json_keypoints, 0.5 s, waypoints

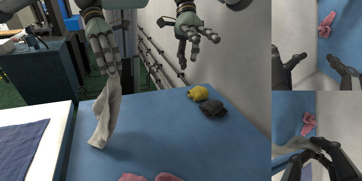R 555 -104 1185, 72 19 -67, 67 5 74, 0, tips 0 -2 143, 23 -8 141, 0 14 149, -23 -10 141. L 556 125 1186, 72 -18 -67, -67 6 -74, 49, tips 0 34 145, 23 -100 132, 0 -33 146, -23 -102 129. Base. Camera 904 -99 1378, -77 14 -62, 19 98 -2
{"right": {"points": [468.5, -126.8, 1265.5, 547.8, -104.9, 1177.7, 561.3, -103.9, 1192.4], "thumb": [0.0, -2.3, 143.2], "index": [23.0, -7.7, 141.4], "middle": [0.0, 14.0, 149.3], "ring": [-23.0, -9.5, 140.6]}, "left": {"points": [469.0, 146.4, 1266.7, 532.4, 127.2, 1160.9, 578.7, 123.2, 1211.9], "thumb": [0.0, 33.9, 144.8], "index": [23.0, -99.5, 131.9], "middle": [0.0, -32.8, 146.3], "ring": [-23.0, -102.1, 129.2]}, "base": [0.0, 0.0, 0.000]}

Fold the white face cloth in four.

{"right": {"points": [468.5, -126.6, 1265.6, 547.9, -104.8, 1177.7, 561.4, -103.8, 1192.5], "thumb": [0.0, 16.3, 131.4], "index": [23.0, -9.0, 140.5], "middle": [0.0, -8.2, 140.0], "ring": [-23.0, -10.5, 140.5]}, "left": {"points": [468.9, 146.5, 1266.7, 532.7, 127.2, 1161.2, 578.3, 123.3, 1211.4], "thumb": [0.0, 33.6, 144.9], "index": [23.0, -102.8, 128.9], "middle": [0.0, -32.9, 146.1], "ring": [-23.0, -101.9, 129.3]}, "base": [0.0, 0.1, 0.000]}
